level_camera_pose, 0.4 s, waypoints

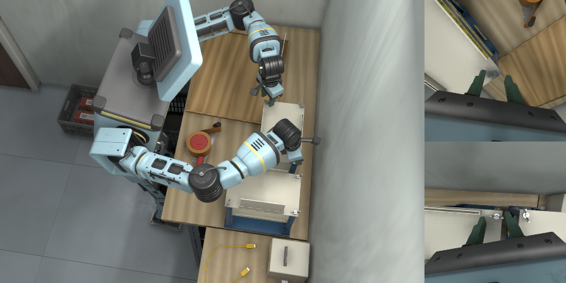R 277 1488 712, 30 95 5, 13 1 -99, 42. L 185 1492 963, 1 100 -1, -49 1 87, 42. Base. Camera 1778, -2 89 46, 100 2 0
R569872428530595505513501401042 L546873491501600499451501587042 B500500500

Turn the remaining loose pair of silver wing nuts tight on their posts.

R570876428517596521577500436042 L547873491501600499404501528042
